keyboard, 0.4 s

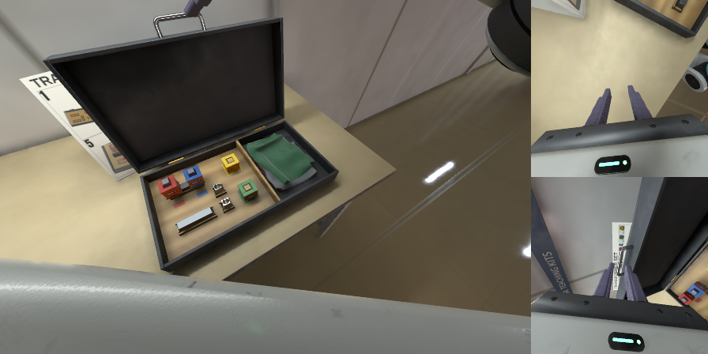R -152 79 487, -70 56 44, 31 80 -52, 26. L -492 289 87, 0 100 0, 88 0 -47, 40. Base. Head 6 54. Camera 1267, 0 81 58, 100 0 0

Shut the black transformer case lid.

R> a24 f19 w15
